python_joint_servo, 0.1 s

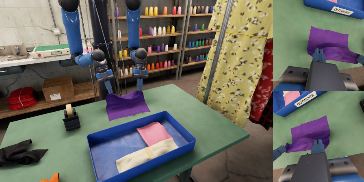R joints -18 -12 123 -2 -81 29, 447 -104 107, 49 12 -86, -14 -97 -21, 2. L joints -15 -7 116 8 -80 10, 473 76 94, 43 -26 -86, -16 -97 21, 1. Torso joints 716. Base. Camera 1226 -285 548, -79 36 -49, 42 91 -1
right.servo_j([-0.319, -0.204, 2.151, -0.040, -1.422, 0.506])
right.gripper.move(0.002)
left.servo_j([-0.270, -0.114, 2.025, 0.135, -1.401, 0.173])
left.gripper.move(0.001)
torso.move(0.716)
base.move(0.000, 0.000, 0.000)

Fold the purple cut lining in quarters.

right.servo_j([-0.365, -0.266, 2.178, -0.086, -1.355, 0.555])
right.gripper.move(0.003)
left.servo_j([-0.290, -0.185, 2.061, 0.108, -1.322, 0.202])
left.gripper.move(0.003)
